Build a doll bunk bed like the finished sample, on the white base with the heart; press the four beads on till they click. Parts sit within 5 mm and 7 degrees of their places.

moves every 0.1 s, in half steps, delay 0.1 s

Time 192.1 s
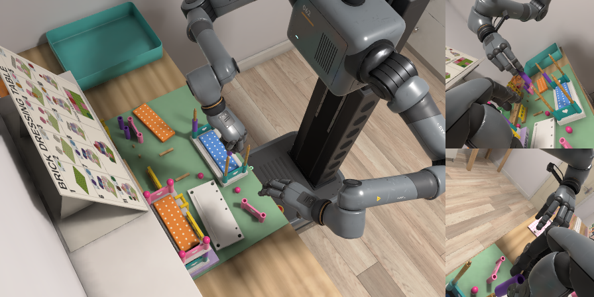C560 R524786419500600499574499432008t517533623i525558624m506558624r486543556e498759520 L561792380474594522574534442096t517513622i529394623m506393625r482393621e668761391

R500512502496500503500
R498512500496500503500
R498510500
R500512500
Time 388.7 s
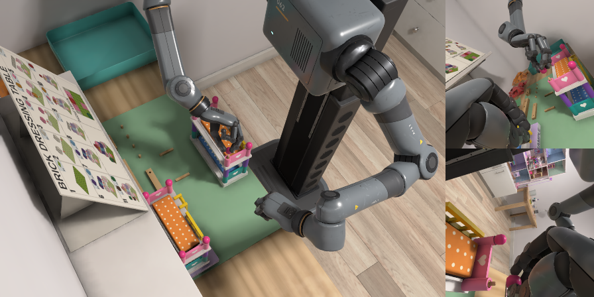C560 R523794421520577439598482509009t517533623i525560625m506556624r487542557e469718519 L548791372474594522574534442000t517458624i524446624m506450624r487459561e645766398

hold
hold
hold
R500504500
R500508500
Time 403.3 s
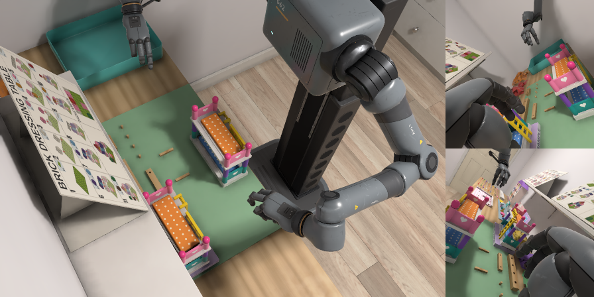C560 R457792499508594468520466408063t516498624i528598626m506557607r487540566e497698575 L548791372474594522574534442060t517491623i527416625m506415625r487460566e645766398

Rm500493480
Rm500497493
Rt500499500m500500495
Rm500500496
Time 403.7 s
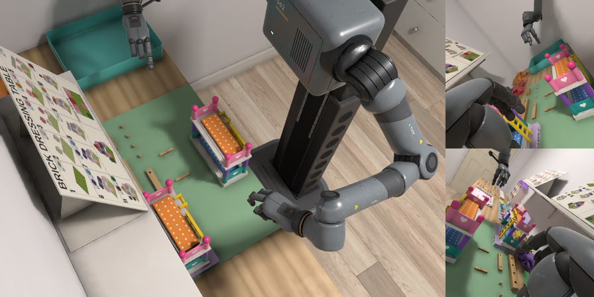C560 R457792499508594467520466408070t517487622i529605624m506543578r487540566e497698575 L548791372474594522574534442060t517491623i527416625m506415625r487460566e645766398

Rt500501501i500498501m500501497
R509494492500492502500t500507502i500493501
R519486484502482502500t500512502i499489501
R531484471505472503500i499488500
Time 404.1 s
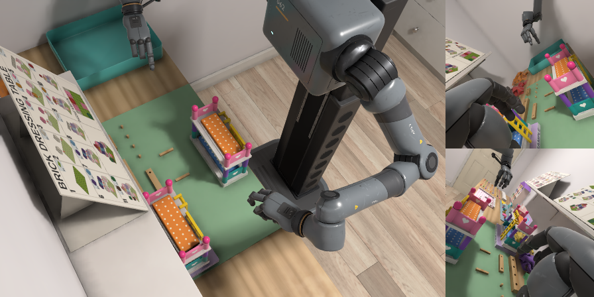C560 R459791497509594469526467409061t517493624i528597625m506544575r487540566e497698575 L548791372474594522574534442060t517491623i527416625m506415625r487460566e645766398

R540488464507466503500t500511500i499490500
R545492458505462503500t500503500i500496500
R545496458505462505500t500499500i500499500
R547498458505462505500t500502500i500498500
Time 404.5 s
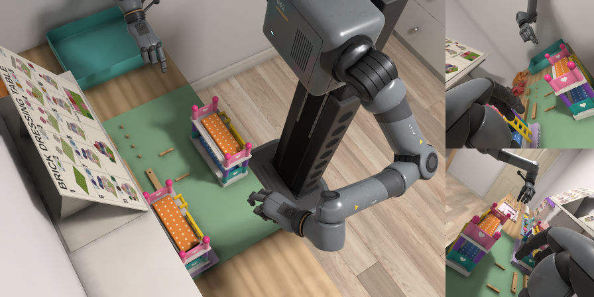C560 R468789489514596476551472419049t517501624i527589625m506544575r487540566e492698571 L548791372474594522574534442060t517491623i527416625m506415625r487460566e645766398

R547498458503464505500t500507500i500493500m500500499
R547500460503464505500t500499500i500499500m500499500
R545500460503462505500t499502500i500501500m500499500
R545502458503462505500i500502500m500500501
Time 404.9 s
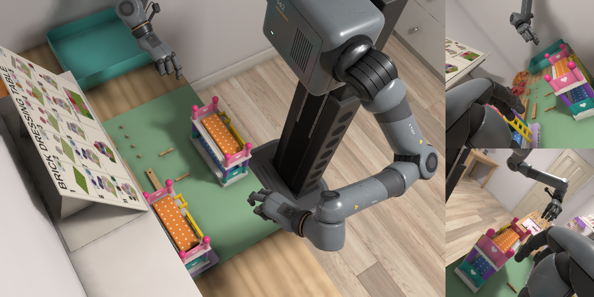C560 R478789481515597482573477435046t517503624i527586625m506543575r487540566e486699564 L548791372474594522574534442060t517491623i527416625m506415625r487460566e645766398

R545502458503464505500m500501500
R547502458501464506500
R547504460501462506500
R547506460501462506500e468498439
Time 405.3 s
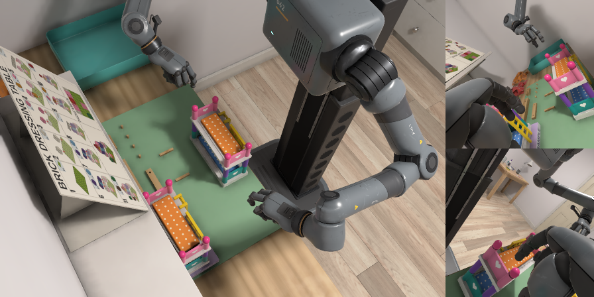C560 R488790472515598488589481458044t516505624i527587625m506544575r487540566e478699554 L548791372474594522574534442060t517491623i527416625m506415625r487460566e645766398

R547506460501464506500
R545506458499464506500
R545508460499464506500
R545510460498464509500
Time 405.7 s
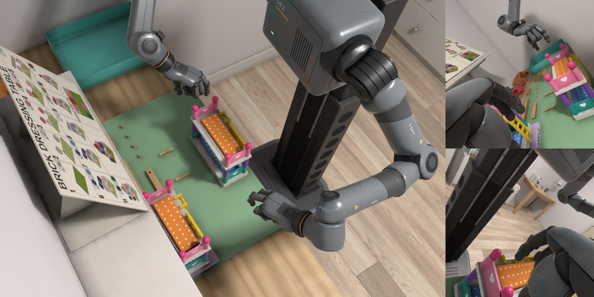C560 R498791463513599492598486484044t516505624i527587625m506544575r487540566e472700539 L548791372474594522574534442060t517491623i527416625m506415625r487460566e645766398

R547512460497462507500
R547514460497462507500
R545516460497464507500
R544518463497464507500
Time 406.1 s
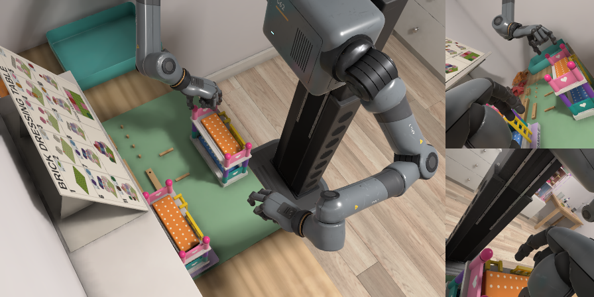C560 R507794456510599493599490509044t516505624i527587625m506544575r487540566e470701527 L548791372474594522574534442060t517491623i527416625m506415625r487460566e645766398

R542524465497464505500e500510418
R537530470497464505500
R530538476495466505500
R518540486497476505500
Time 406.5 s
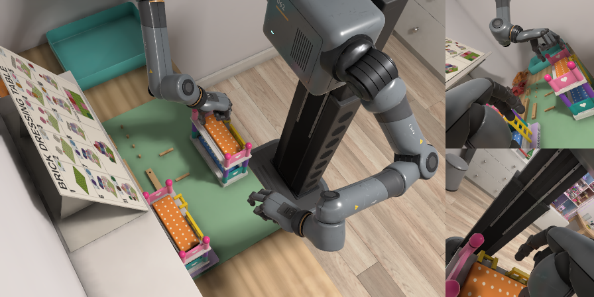C560 R515800449508599493593495536044t516505624i527587625m506544575r487540566e470704510 L548791372474594522574534442060t517491623i527416625m506415625r487460566e645765398

R505538497498490502500
R500526502
hold
hold
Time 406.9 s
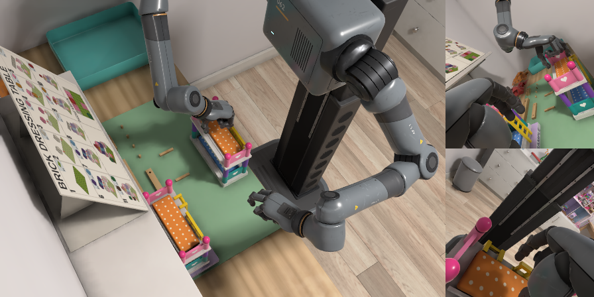C560 R517807448507599493590496542044t516505624i527587625m506544575r487540566e471709503 L548791372474594522574534442060t517491623i527416625m506415625r487460566e645765398

R500500500
hold
R500504500
R500508500
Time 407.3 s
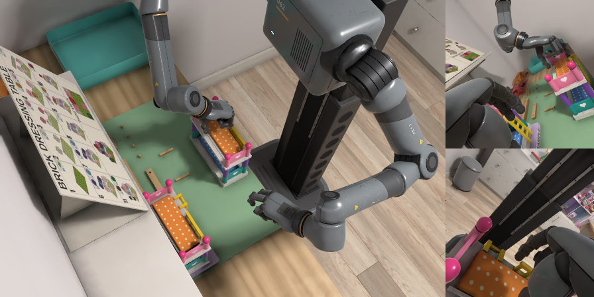C560 R517807447507599493591497542044t516505624i527587625m506544575r487540566e471709503 L548791372474594522574534442060t517491623i527416625m506415625r487460566e645765398

R500510500
R502510498
R502510498
R502512500
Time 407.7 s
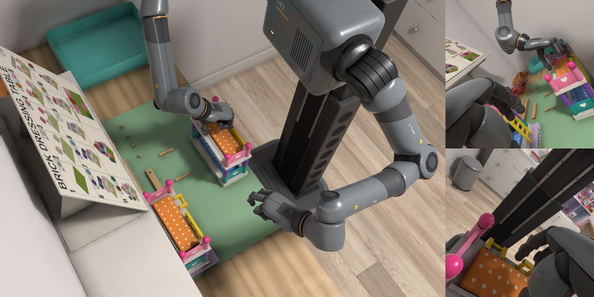C560 R517809447507599493591496542044t516505624i527587625m506544575r487540566e471711502 L548791372474594522574534442060t517491623i527416625m506415625r487460566e645765398

R500512500
R500510500
R500510502
R500510502
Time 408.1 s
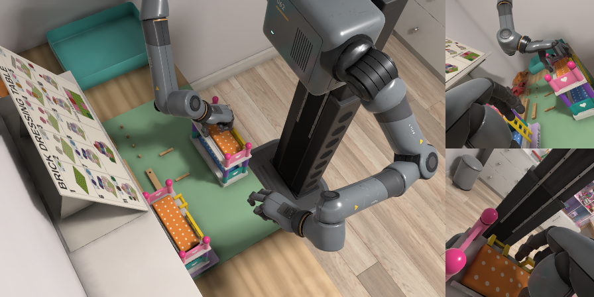C560 R517812447507599493591497542044t516505624i527587625m506544575r487540566e471712502 L548791372474594522574534442060t517491623i527416625m506415625r487460566e645765398

R500508500
hold
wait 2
Rt501502500i500495500
hold
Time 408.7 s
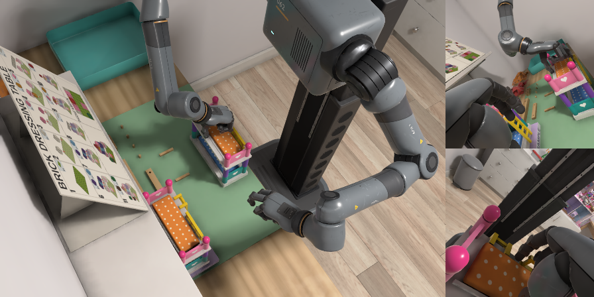C560 R517813447507599493591496542044t516505624i527587625m506544575r487540566e471713501 L548791372474594522574534442060t517491623i527416625m506415625r487460566e645765398

Rt500502500i499495500
Rt500502500i500495500
Ri500495500
Rt500502500i500495500
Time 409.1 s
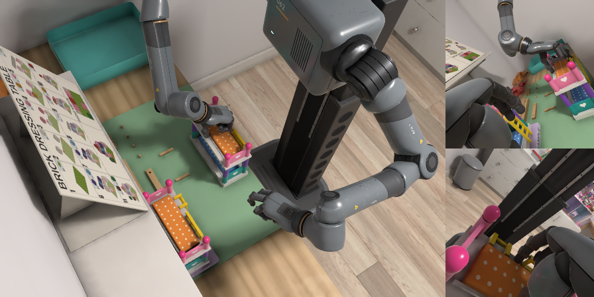C560 R517813447507599493591497542039t517507624i527581625m506544575r487540566e471713501 L548791372474594522574534442060t517491623i527416625m506415625r487460566e645765398

Rt500498500i500501500
Rt500501500i500497500
Rt500506500i499493499m500500497r500500498
Rt500510500i499489499r500500497
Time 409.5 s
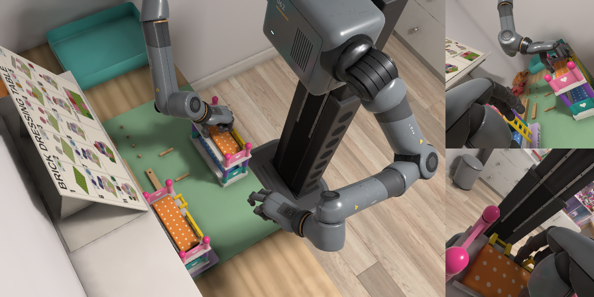C560 R517813447507599493591497542038t517507624i527580625m506544575r487540566e471713501 L548791372474594522574534442060t517491623i527416625m506415625r487460566e645765398

Rm500500497
Rt501510499i499489498m500500497r500500497
Rm500500497r500500497
Rm500500497
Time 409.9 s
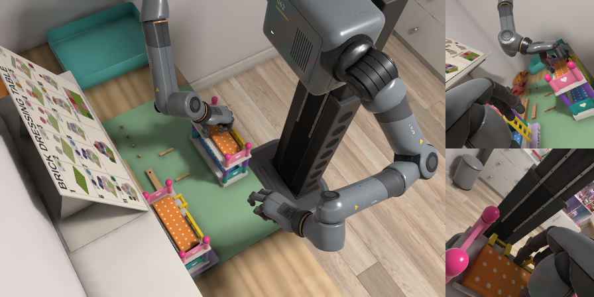C560 R517813447507599493591497542036t516509624i526577625m506544571r487540563e471713501 L548791372474594522574534442060t517491623i527416625m506415625r487460566e645765398

R500498500t501511500m500500497r500500497
hold
R500498500m500500497r500501497
R500498500
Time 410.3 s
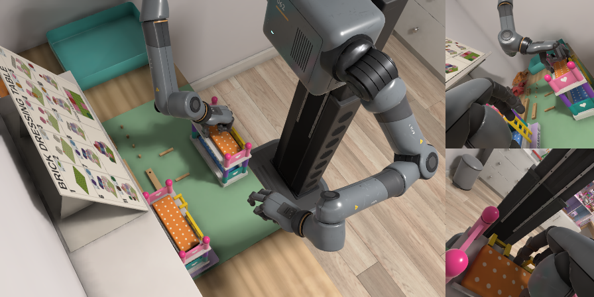C560 R517813447507599493591496542036t516508624i526577625m506544567r487540559e471713501 L548791372474594522574534442060t517491623i527416625m506415625r487460566e645765398

Rt502511500i499490499m500500497r500501498
R500498500
hold
Rt501510499m500501499r500501499
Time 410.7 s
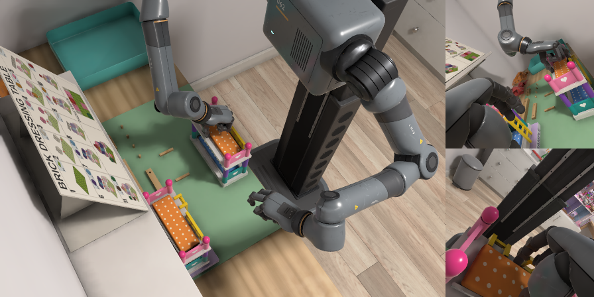C560 R517812447507599493591497542035t516509624i526577625m506544564r487541557e471713501 L548791372474594522574534442060t517491623i527416625m506415625r487460566e645765398

hold
R500500502
R501500504
R501500506
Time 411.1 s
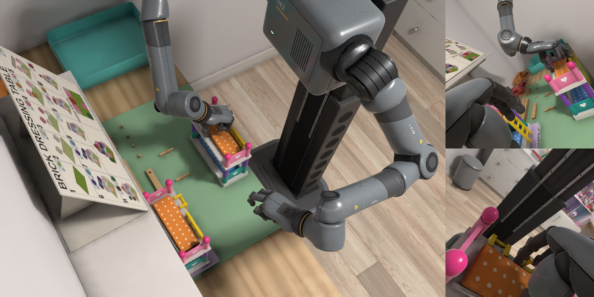C560 R517812447507599493591497542036t516509623i526577625m506545563r486542556e471713502 L548791372474594522574534442060t517491623i527416625m506415625r487460566e645765398

R500500508
R498500509
R497500507
R499500504
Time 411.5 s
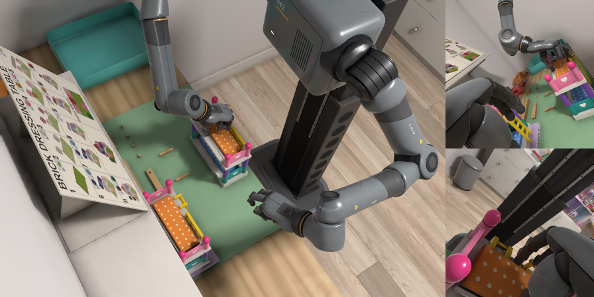C560 R517812449507599493591497542036t516509623i526577625m506545563r486542556e471712503 L548791372474594522574534442060t517491623i527416625m506415625r487460566e645765398

hold
hold
Rt502508500i499492499
Rt501503500i500497500
Rt500499500i500501500
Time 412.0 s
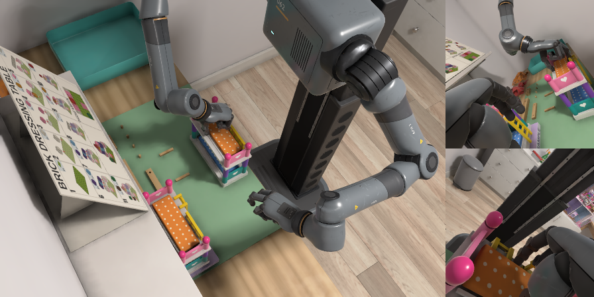C560 R517812449507599493591497542036t516508623i526577625m506545563r486542556e471712503 L548791372474594522574534442060t517491623i527416625m506415625r487460566e645765398

Rt500499500i500501500
Rt500498500i500502500
Rt500498500i500502500
Rt500495500i501507500m500499502r500499502
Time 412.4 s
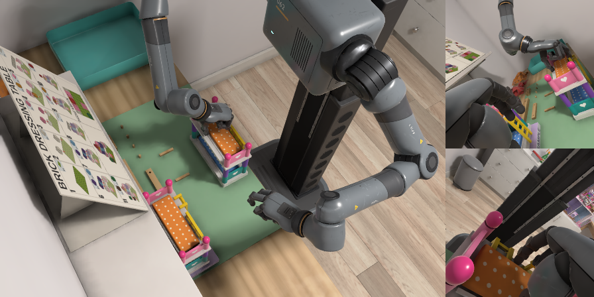C560 R517812449507599493591497542040t516506623i527580625m506545563r486542556e471712503 L548791372474594522574534442060t517491623i527416625m506415625r487460566e645765398

Ri501508500m500499505r500499505
Rt501498500m500500506r500500506
Rt500501500m500500506r500499506
R500498500t500502500m500500506r500499505
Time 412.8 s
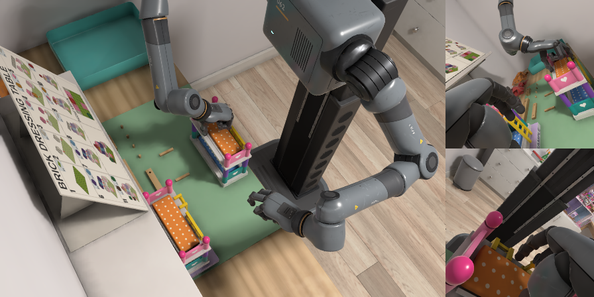C560 R517812449507599493591497542047t517502623i527587625m506545569r487542562e471712503 L548791372474594522574534442060t517491623i527416625m506415625r487460566e645765398

R500484502m500499505r500499504
R500468502
R500458500500504498500
R496454503500508498500m500500501
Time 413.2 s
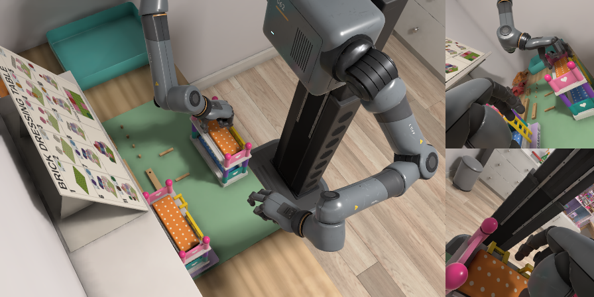C560 R517808449507599493591496542045t516504623i527588625m506544574r487540566e470710504 L548791372474594522574534442060t517491623i527416625m506415625r487460566e645765398

R486454511502518498500
R475456519503530495500
R467462527505536493500
R460468534505536493500
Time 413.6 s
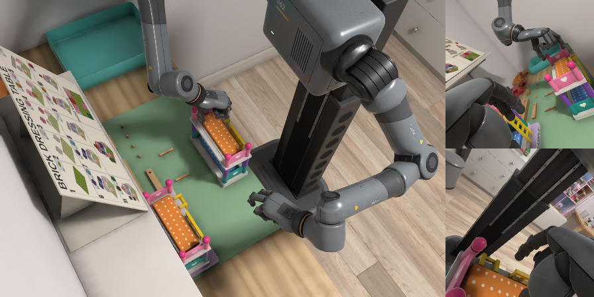C560 R513798452509599493596494526045t516504623i527588625m506544575r487540566e469704513 L548791372474594522574534442060t517491623i527416625m506415625r487460566e645765398

R456474537503536493500
R456476537503536493500
R456480537503536493500
R454482538502536491500
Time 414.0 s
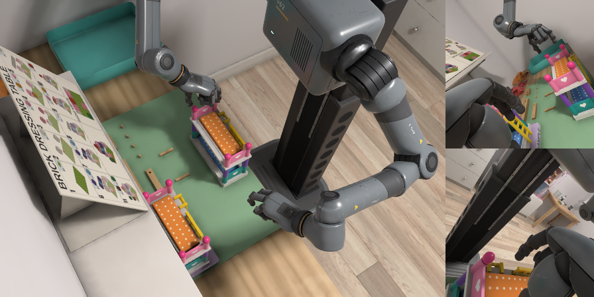C560 R504792460511599492599488499045t516504623i527588625m506544575r487540566e470701530 L548791372474594522574534442060t517491623i527416625m506415625r487460566e645765398

R453484540500536492500e522486571
R453484540501536494500
R455486540501536494500
R455490540501536494500
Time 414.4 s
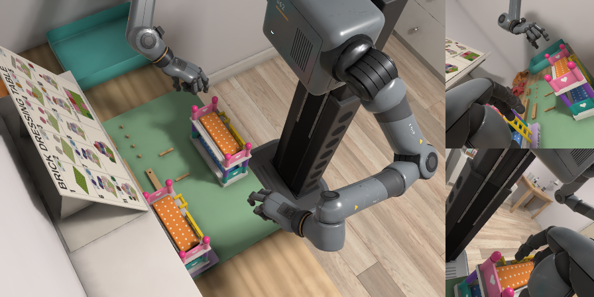C560 R493788469515598489593482469045t516504623i527588625m506544575r487540566e477698549 L548791372474594522574534442060t517491623i527416625m506415625r487460566e645765398

R453490540501536494500
R453490540498536492500
R453492540498536492500
R453494540499536494500
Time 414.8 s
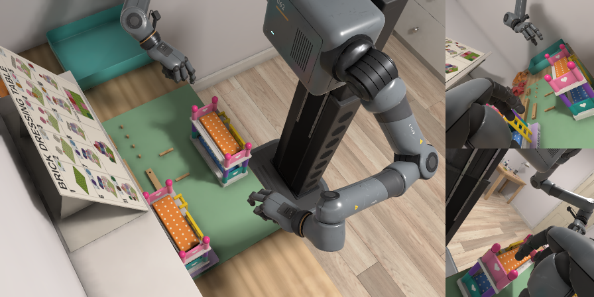C560 R482786478516597484580477445045t516504623i527588625m506544575r487540566e484698561 L548791372474594522574534442060t517491623i527416625m506415625r487460566e645765398

R453496540499536494500
R453496540497536495500
R453498540497536495500
R453500542497536495500
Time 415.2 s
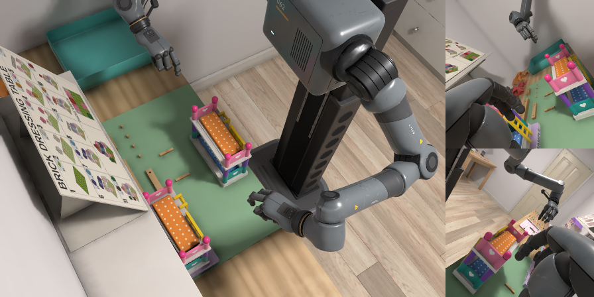C560 R473785485516596479564474428045t516504623i527588625m506544575r487540566e489697568 L548791372474594522574534442060t517491623i527416625m506415625r487460566e645765398

R453504542495536495500
R453508540495536495500
R455514540495538497500
R458518537495536497500
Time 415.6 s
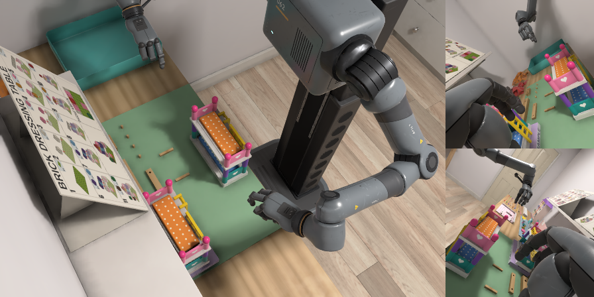C560 R462787495512595471537468413045t516504623i527588625m506544575r487540566e496697574 L548791372474594522574534442060t517491623i527416625m506415625r487460566e645765398

R471526526495532497500
R481530516498526498500
R491520508498514500500
R498506502500504500500
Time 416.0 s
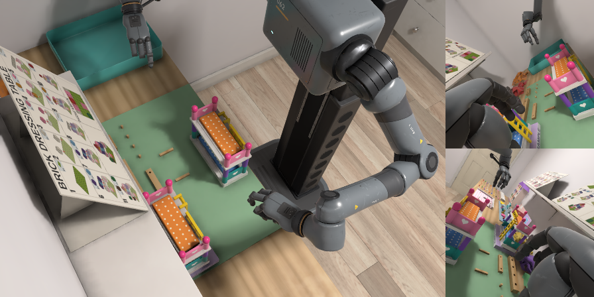C560 R457792499508594467521466408045t516504623i527588625m506544575r487540566e497698576 L548791372474594522574534442060t517491623i527416625m506415625r487460566e645765398

hold
R500500500500500500500
hold
hold
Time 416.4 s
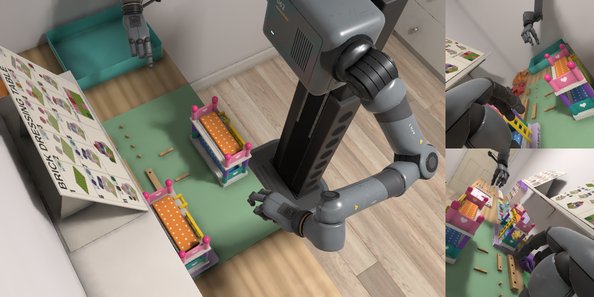C560 R457792499508594467520466408045t516504623i527588625m506544575r487540566e497698576 L548791372474594522574534442060t517491623i527416625m506415625r487460566e645765398

hold
hold
hold
hold
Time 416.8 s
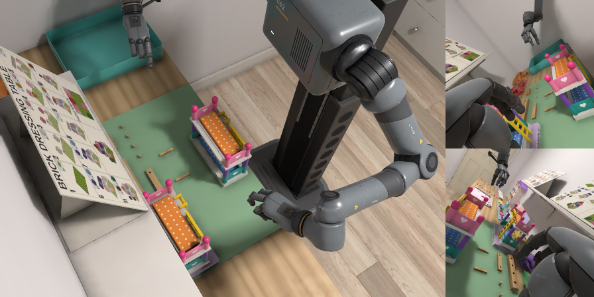C560 R457792499508594467520466408045t516504623i527588625m506544575r487540566e497698576 L548791372474594522574534442060t517491623i527416625m506415625r487460566e645765398

hold
hold
hold
hold
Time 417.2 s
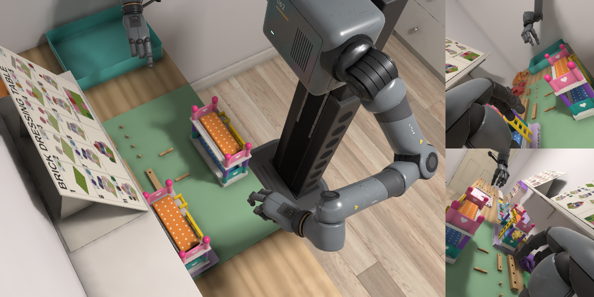C560 R457792499508594467520466408045t516504623i527588625m506544575r487540566e497698576 L548791372474594522574534442060t517491623i527416625m506415625r487460566e645765398

done
